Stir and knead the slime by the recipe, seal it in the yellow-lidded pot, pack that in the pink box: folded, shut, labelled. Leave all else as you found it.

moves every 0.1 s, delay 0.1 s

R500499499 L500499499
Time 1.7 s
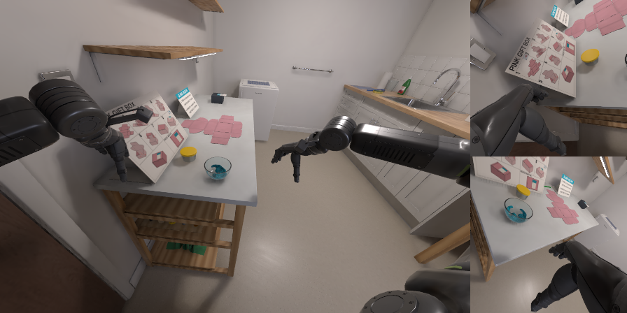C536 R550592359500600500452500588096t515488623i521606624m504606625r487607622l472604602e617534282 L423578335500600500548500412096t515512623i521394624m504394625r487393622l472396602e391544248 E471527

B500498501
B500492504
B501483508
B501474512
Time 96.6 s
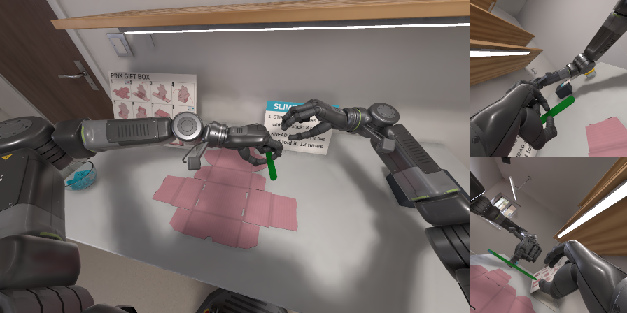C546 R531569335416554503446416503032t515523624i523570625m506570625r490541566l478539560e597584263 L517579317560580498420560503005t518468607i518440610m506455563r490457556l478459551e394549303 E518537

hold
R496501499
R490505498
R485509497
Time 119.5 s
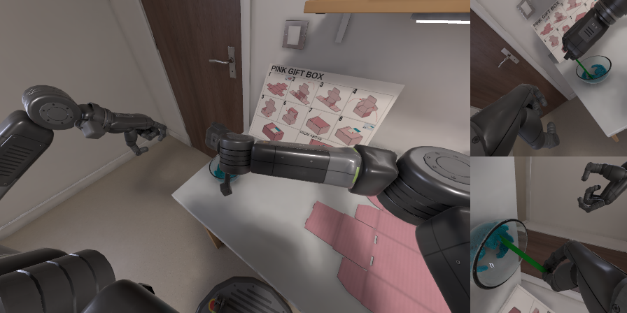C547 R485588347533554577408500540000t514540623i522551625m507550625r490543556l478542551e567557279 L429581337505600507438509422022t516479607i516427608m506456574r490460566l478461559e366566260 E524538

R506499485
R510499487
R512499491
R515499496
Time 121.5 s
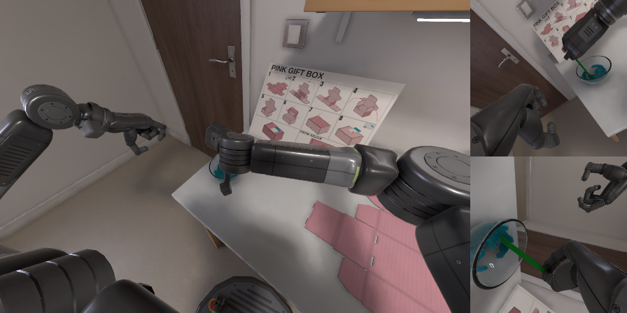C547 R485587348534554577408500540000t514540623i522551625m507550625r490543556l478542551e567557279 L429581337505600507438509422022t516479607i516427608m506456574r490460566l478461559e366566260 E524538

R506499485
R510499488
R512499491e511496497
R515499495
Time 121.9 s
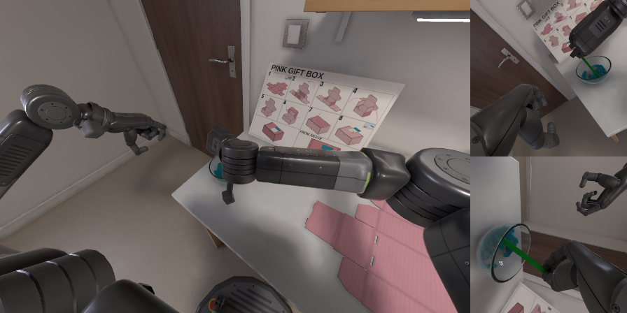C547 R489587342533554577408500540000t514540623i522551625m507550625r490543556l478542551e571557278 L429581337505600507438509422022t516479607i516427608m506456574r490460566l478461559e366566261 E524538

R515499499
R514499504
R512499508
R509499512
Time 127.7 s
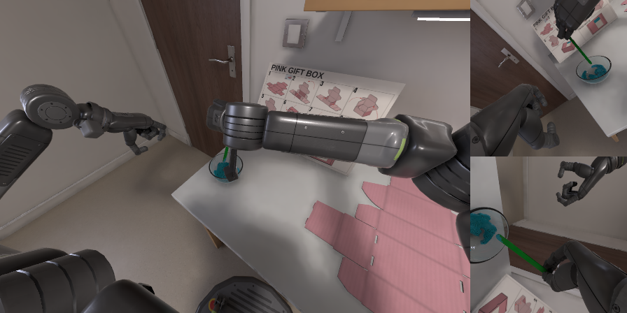C547 R490569346533554577408500540000t515540623i522551625m507550625r490543556l478542551e571544277 L429581337505600507438509422022t516479607i516427608m506456574r490460566l478461559e366566260 E524538

hold
hold
R496506494507500497500
R492514488514500493500
R489518485518500492500
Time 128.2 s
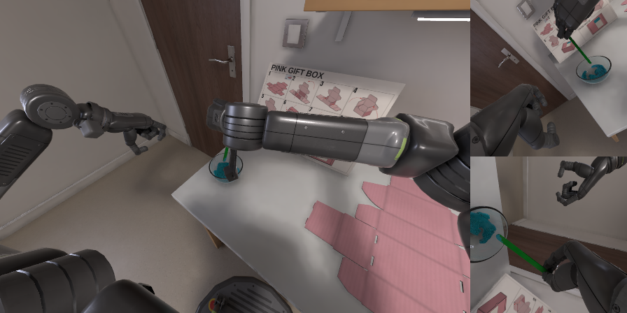C547 R489571345535549580408500540000t515540623i522551625m507550625r490543556l478542551e570545277 L429581337505600507438509422022t516479607i516427608m506456574r490460566l478461559e366566260 E524538

R489517487517500493500e487522505
R490519494511500496500e488531504
R490522501e488535503
R492520506e489534501
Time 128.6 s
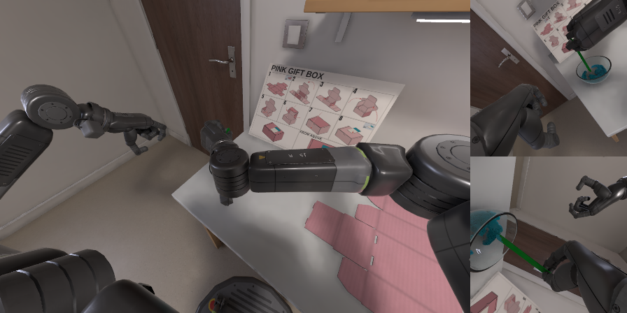C547 R485579342538529588408500540000t515540623i522551625m507550625r490543556l478542551e566557279 L429581337505600507438509422022t516479607i516427608m506456574r490460566l478461559e366566261 E524538

R493515504e490531500
R494508496e492525499
R495503488e494516499
R497499483
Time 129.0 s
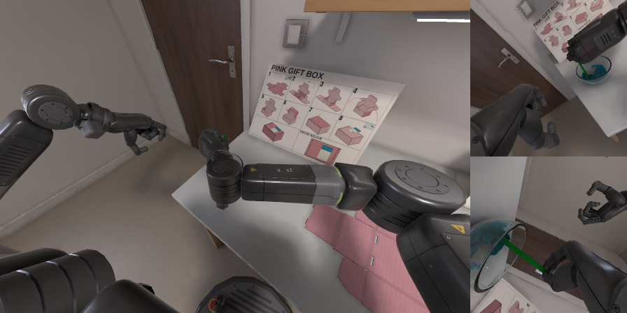C547 R482584343538529588408500540000t515540623i522551625m507550625r490543556l478542551e563567279 L429581337505600507438509422022t516479607i516427608m506456574r490460566l478461559e366566260 E524538

R502500482
R507500483
R510499485
R514499488
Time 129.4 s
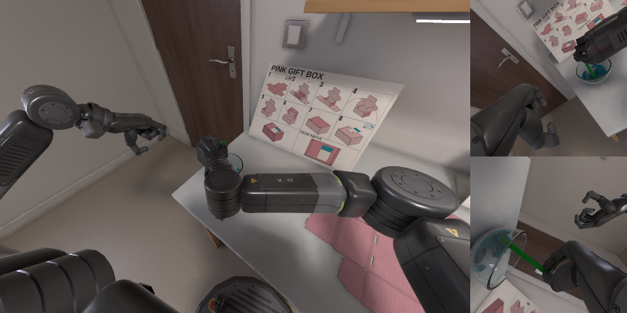C547 R483585336538529588408500540000t515540623i522551625m507550625r490543556l478542551e565568278 L429581337505600507438509422022t516479607i516427608m506456574r490460566l478461559e366566261 E524538

R516499491
R518499495
R517499499
R517499504
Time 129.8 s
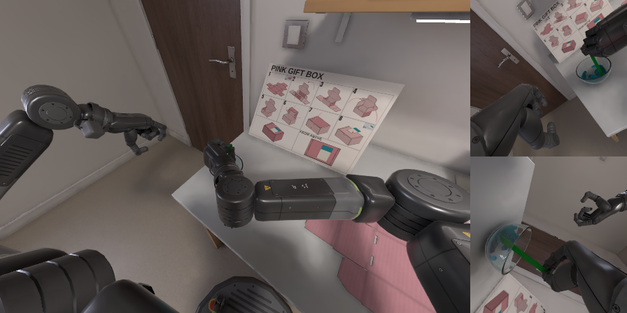C547 R488585333538529588408500540000t515540623i522551625m507550625r490543556l478542551e570569277 L429581337505600507438509422022t516479607i516427608m506456574r490460566l478461559e366566261 E524538

R515499508
R511499511e508495498
R508499514
R504499516
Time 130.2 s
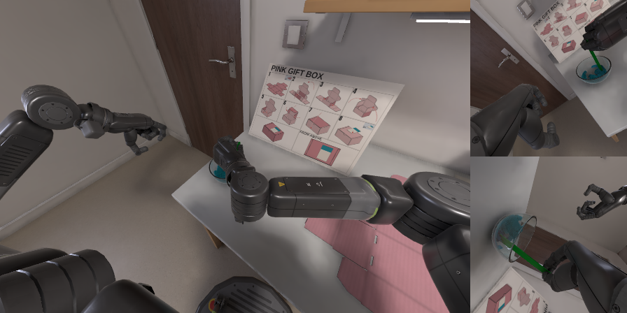C547 R494585337538529588408500540000t515540623i522551625m507550625r490543556l478542551e576567275 L429581337505600507438509422022t516479607i516427608m506456574r490460566l478461559e366566261 E524538

R499499516
R494499515
R491499513
R488499510
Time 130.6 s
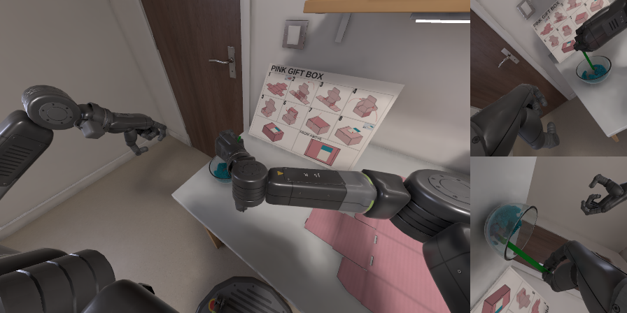C547 R493585344538529588408500540000t515540623i522551625m507550625r490543556l478542551e573567276 L429581337505600507438509422022t516479607i516427608m506456574r490460566l478461559e366566260 E524538

R486499507
R484498503t501525488
R483498499
R485499494
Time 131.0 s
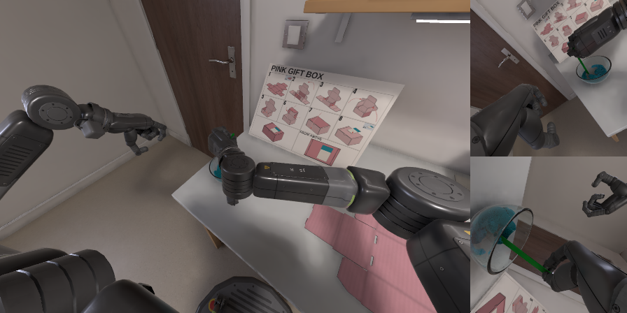C547 R487585347538529588408500540000t514540623i522551625m507550625r490543556l478542551e566568278 L429581337505600507438509422022t516479607i516427608m506456574r490460566l478461559e366566260 E524538

R487499490e487498504
R490499487
R494498485
R497499483
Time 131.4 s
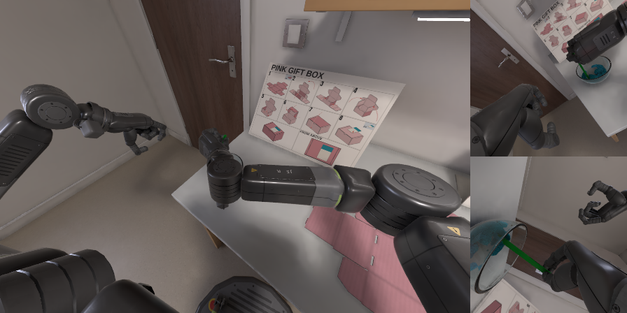C547 R482584343538529588408500540000t514540623i522551625m507550625r490543556l478542551e563567279 L429581336505600507438509422022t516479607i516427608m506456574r490460566l478461559e366566260 E524538

R501499482
R506500482
R511500484
R514499488
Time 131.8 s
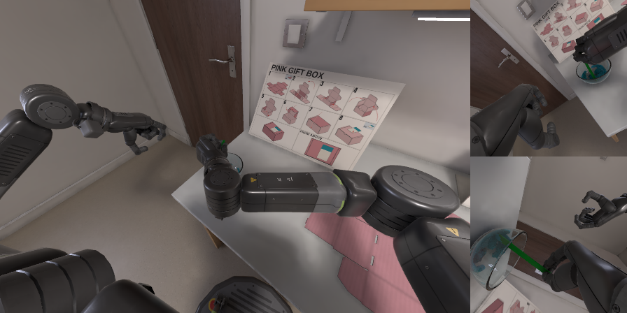C547 R482584336538529588408500540000t514540623i522551625m507550625r490543556l478542551e565568278 L429581336505600507438509422022t516479607i516427608m506456574r490460566l478461559e366566261 E524538

R516499491
R517499496
R518499499e515496496
R517499504
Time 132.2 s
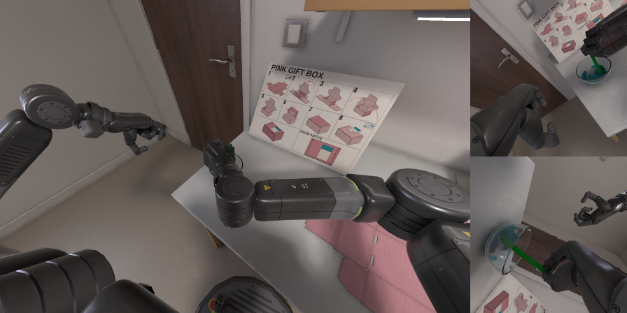C547 R489584333538529588408500540000t514540623i522551625m507550625r490543556l478542551e572568276 L429581337505600507438509422022t516479607i516427608m506456574r490460566l478461559e366566261 E524538

R515499508
R511499511
R508499514
R503499515
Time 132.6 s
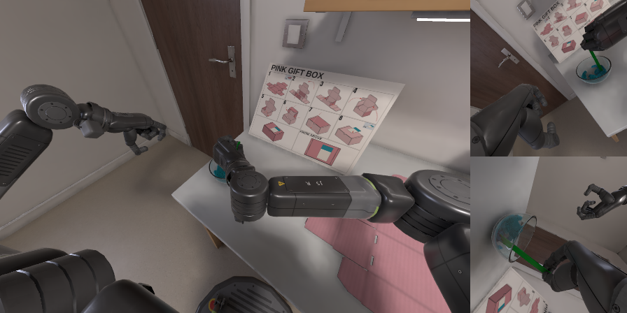C547 R494584337538529588408500540000t514540623i522551625m507550625r490543556l478542551e576567275 L429581337505600507438509422022t516479607i516427608m506456574r490460566l478461559e366566261 E524538

R500499516
R495499515
R491499513
R487499510
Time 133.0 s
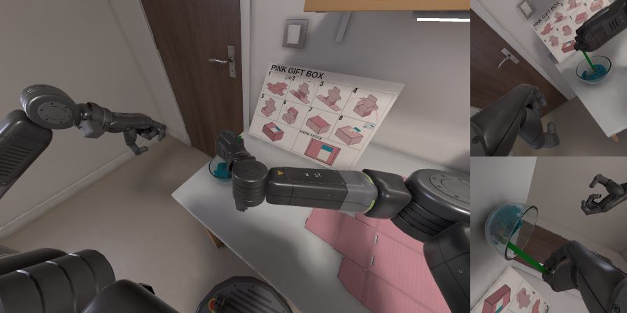C547 R493585344538529588408500540000t514540623i522551625m507550625r490543556l478542551e573567276 L429581337505600507438509422022t516479607i516427608m506456574r490460566l478461559e366566260 E524538

R485498507
R484498503e482497505
R484498499e483497505
R485499494e485499504
